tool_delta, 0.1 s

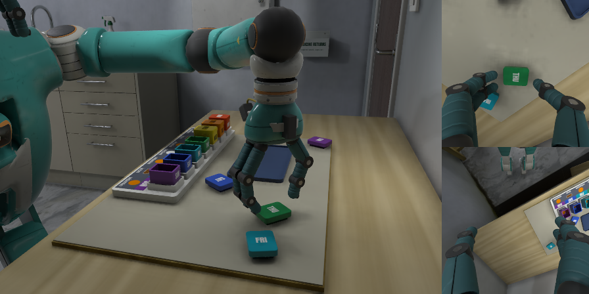R -320 2 467, 0 100 0, 68 0 73, 126, tips 0 -75 146, 12 74 147, -12 74 147. L 72 259 512, 0 100 -1, 89 1 45, 59, tips 0 39 145, 12 -38 147, -12 -38 147. Base. Camera 310, -1 33 94, 100 3 0

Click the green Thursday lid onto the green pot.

R500500500 L499501517500500500501t500501500i500500500m500500500 B500500500
